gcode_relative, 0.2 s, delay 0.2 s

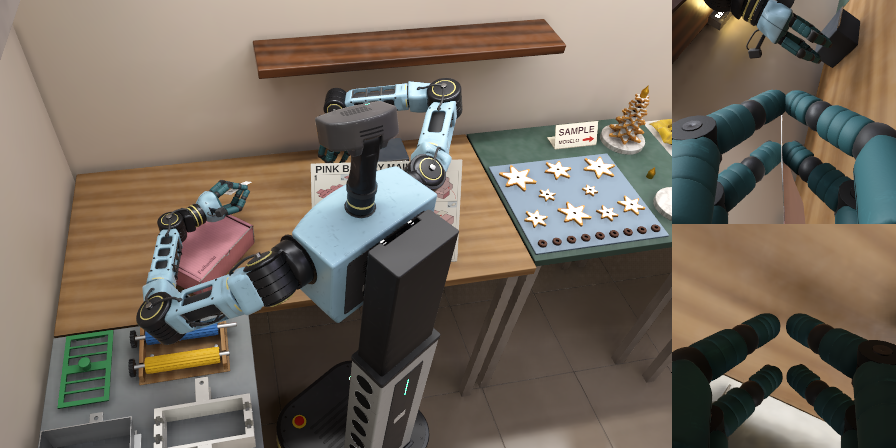R 450 -298 116, 0 0 -100, -9 -100 0, 3, tips 19 -10 131, 19 9 131, -19 9 131, -19 -9 131. L 476 32 185, 1 -100 0, -50 0 -86, 0, tips 18 7 130, 19 -6 131, -19 -8 131, -19 5 131. Base. Camera -564 674 1351, 49 -48 -73, -68 -74 3

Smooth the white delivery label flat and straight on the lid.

T1 G91 G1 X0.0 Y0.0 Z0.0 A0.0 B0.0 C0.0 S2.7
M100 (base) -0.9 0.8 0.3
